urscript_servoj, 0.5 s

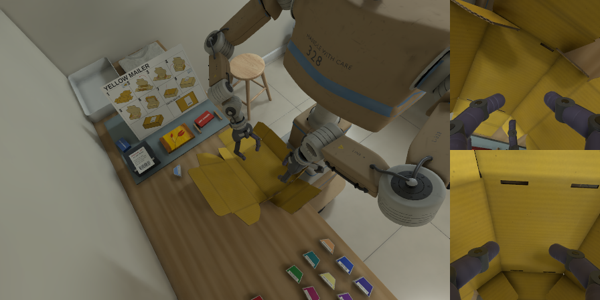R joints 53 28 -79 92 -58 -17 -42, 344 -81 70, 1 45 -89, -100 1 -1, 54, tips 0 -36 146, 0 34 147. L joints 87 19 -111 119 -57 -25 36, 320 84 150, 18 -26 -95, 84 54 1, 42, tips 0 29 146, 0 -30 147. Torso joints 619. Base. Camera 615 285 950, -19 -44 -88, -81 57 -11
servoj([0.9263, 0.4879, -1.3832, 1.5991, -1.0092, -0.2924, -0.7296]) # right
rq_move(146) # right
set_thumb([0.000, -0.036, 0.146]) # right
set_index([0.000, 0.034, 0.147]) # right
servoj([1.5224, 0.3353, -1.9339, 2.0723, -0.9937, -0.4329, 0.6204]) # left
rq_move(170) # left
set_thumb([0.000, 0.029, 0.146]) # left
set_index([0.000, -0.030, 0.147]) # left
set_torso([0.619])
set_base([0.000, 0.000, 0.0000])

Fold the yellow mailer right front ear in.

servoj([0.7950, 0.8342, -1.3235, 2.0657, -0.9201, -0.3969, -0.6671]) # right
rq_move(135) # right
set_thumb([0.000, -0.038, 0.146]) # right
set_index([0.000, 0.038, 0.147]) # right
servoj([1.4444, 0.1627, -1.9962, 1.6992, -0.8273, -0.1840, -0.0448]) # left
rq_move(208) # left
set_thumb([0.000, 0.019, 0.146]) # left
set_index([0.000, -0.019, 0.147]) # left
set_base([0.000, 0.000, 0.0004])
